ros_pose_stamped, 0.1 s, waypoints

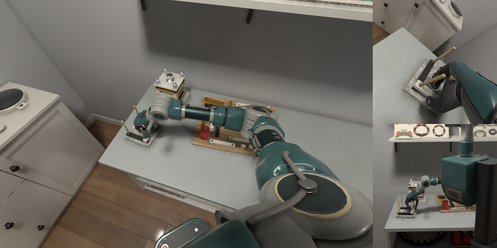R 556 -49 72, 4 -7 -100, 70 71 -2, 28, tips 15 25 124, 23 69 126, 6 68 125, -10 40 66, -21 39 60. Base. Head -26 54. Camera 120 -36 673, 53 -26 -81, -44 -90 0
pose: {position: {x: 0.5557, y: -0.0494, z: 0.0724}, orientation: {x: 0.379, y: 0.925, z: -0.026, w: 0.032}}
gripper: {position: 0.0283}
thumb: {thumb_x: 0.0147, thumb_y: 0.0252, thumb_z: 0.1244}
index: {index_x: 0.0233, index_y: 0.0686, index_z: 0.1258}
middle: {middle_x: 0.0064, middle_y: 0.0684, middle_z: 0.1253}
ring: {ring_x: -0.0097, ring_y: 0.0399, ring_z: 0.0659}
little: {little_x: -0.0212, little_y: 0.0388, little_z: 0.0600}
base: {forward: 0.0000, left: 0.0000, turn_left: 0.000}
head: {pan: -0.459, tilt: 0.936}

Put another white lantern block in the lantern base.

pose: {position: {x: 0.5557, y: -0.0494, z: 0.1724}, orientation: {x: 0.379, y: 0.924, z: -0.025, w: 0.032}}
gripper: {position: 0.0284}
thumb: {thumb_x: 0.0149, thumb_y: 0.0253, thumb_z: 0.1244}
index: {index_x: 0.0233, index_y: 0.0685, index_z: 0.1258}
middle: {middle_x: 0.0054, middle_y: 0.0681, middle_z: 0.1254}
ring: {ring_x: -0.0101, ring_y: 0.0401, ring_z: 0.0659}
little: {little_x: -0.0209, little_y: 0.0388, little_z: 0.0602}
base: {forward: 0.0003, left: 0.0001, turn_left: 0.001}
head: {pan: -0.456, tilt: 0.936}
